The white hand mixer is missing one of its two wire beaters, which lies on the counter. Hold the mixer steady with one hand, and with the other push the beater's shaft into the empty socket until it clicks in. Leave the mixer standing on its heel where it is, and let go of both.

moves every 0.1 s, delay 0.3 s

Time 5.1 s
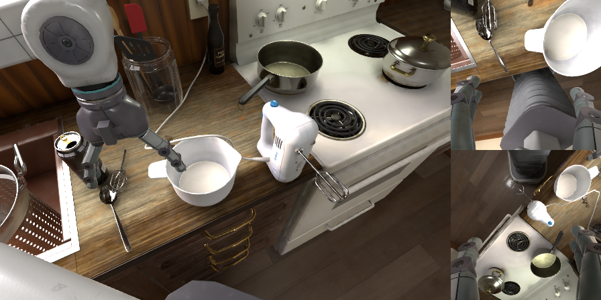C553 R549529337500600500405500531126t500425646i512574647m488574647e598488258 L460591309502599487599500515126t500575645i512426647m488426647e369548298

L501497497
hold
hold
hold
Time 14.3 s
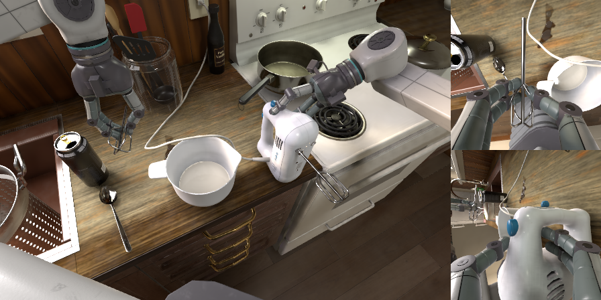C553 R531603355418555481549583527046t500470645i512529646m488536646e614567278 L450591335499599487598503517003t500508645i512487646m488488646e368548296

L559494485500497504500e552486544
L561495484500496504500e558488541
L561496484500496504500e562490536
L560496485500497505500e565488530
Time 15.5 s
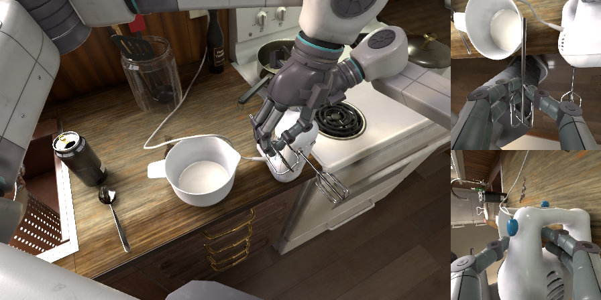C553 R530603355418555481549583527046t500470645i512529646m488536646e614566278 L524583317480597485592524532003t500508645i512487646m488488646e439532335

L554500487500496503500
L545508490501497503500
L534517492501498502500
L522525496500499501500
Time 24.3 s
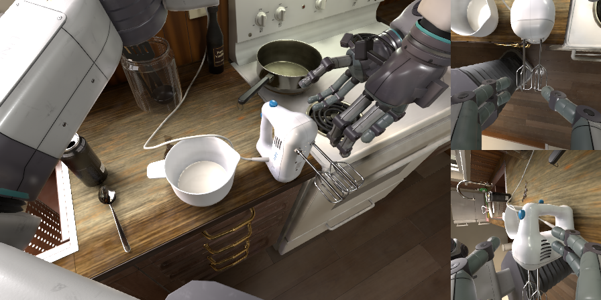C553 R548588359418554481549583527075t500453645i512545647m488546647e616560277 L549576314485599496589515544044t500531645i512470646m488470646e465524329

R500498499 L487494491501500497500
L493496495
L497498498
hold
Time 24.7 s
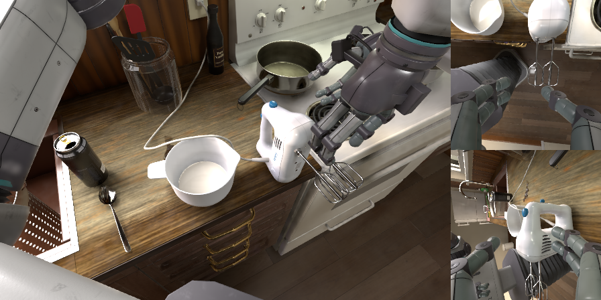C553 R550586360418554481549583527075t500453645i512545647m488546647e616558278 L542574309492600500590507544044t500531645i512470646m488470646e456521330

hold
hold
hold
R497499499
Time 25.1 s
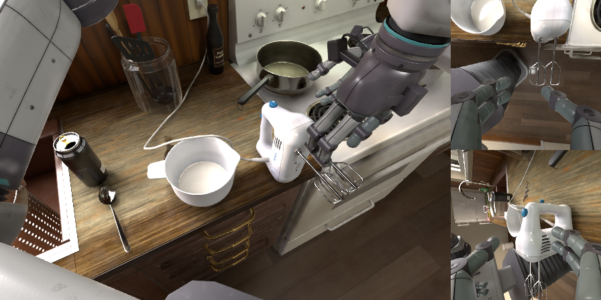C553 R550586360418554481549583527075t500453645i512545647m488546647e616559277 L541573308492600500590507544044t500531645i512470646m488470646e455520330

hold
hold
R498498499
hold
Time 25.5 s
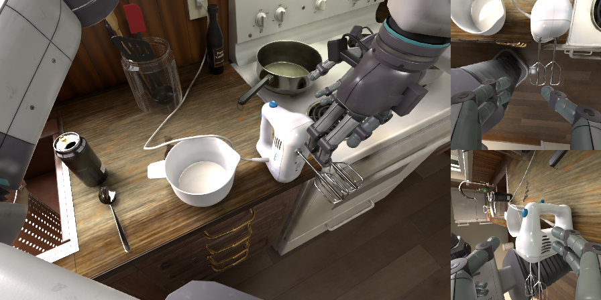C553 R550586360418554481549583527075t500453645i512545647m488546647e616559277 L541573308492600500590507544044t500531645i512470646m488470646e455520330

hold
hold
hold
hold
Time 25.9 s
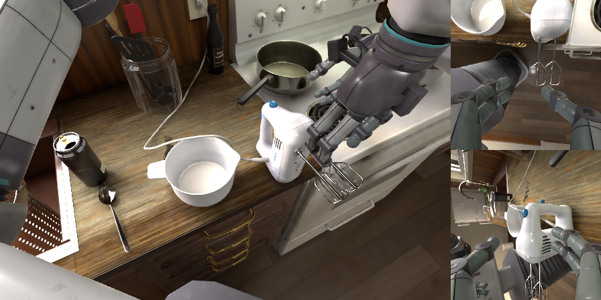C553 R549586360418554481549583527075t500453645i512545647m488546647e616559278 L541573308492600500590507544044t500531645i512470646m488470646e455520330

hold
hold
hold
hold
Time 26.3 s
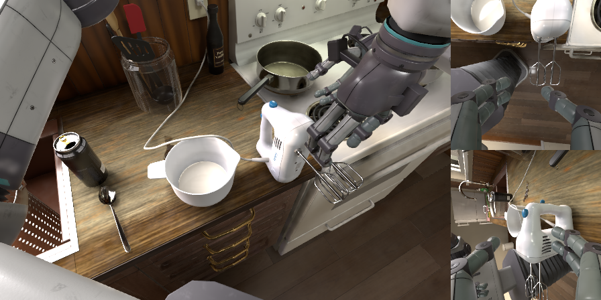C553 R549586360418554481549583527075t500453645i512545647m488546647e616559278 L541573308492600500590507544044t500531645i512470646m488470646e455520330

hold
hold
hold
hold
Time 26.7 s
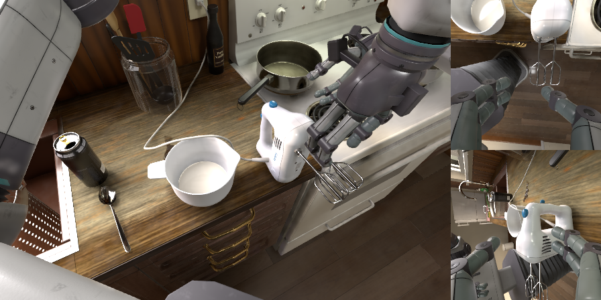C553 R549586360418554481549583527075t500453645i512545647m488546647e616559278 L541573308492600500590507544044t500531645i512470646m488470646e455520330

hold
hold
hold
hold
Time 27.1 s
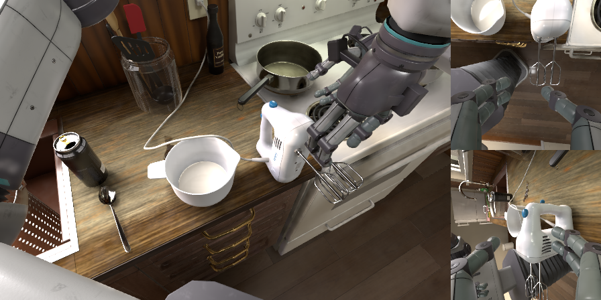C553 R549586360418554481549583527075t500453645i512545647m488546647e616559278 L541573308492600500590507544044t500531645i512470646m488470646e455520330

done
